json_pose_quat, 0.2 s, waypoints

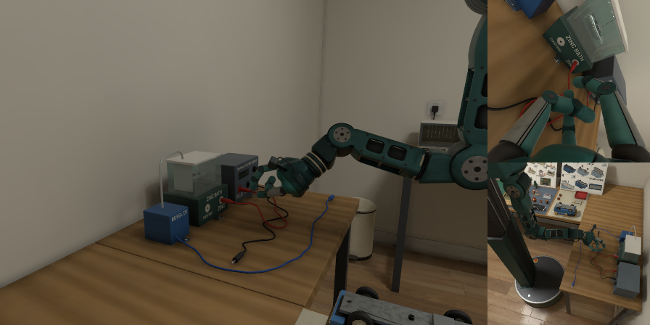R 537 -38 88, 83 -27 -49, -6 -92 39, 25, tips 0 30 107, 14 8 153, -14 8 153. Base. Camera 373 749 354, 24 -94 -23, -97 -25 -1
{"arm": {"position": [0.537, -0.038, 0.088], "rotation": [0.193, 0.859, 0.068, 0.469], "gripper": 0.025, "thumb": [0.000, 0.030, 0.107], "index": [0.014, 0.008, 0.153], "middle": [-0.014, 0.008, 0.153]}, "base": [0.000, 0.000, 0.000]}

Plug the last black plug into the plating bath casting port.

{"arm": {"position": [0.534, -0.001, 0.074], "rotation": [0.047, 0.904, 0.019, 0.425], "index": [0.013, 0.007, 0.152]}}
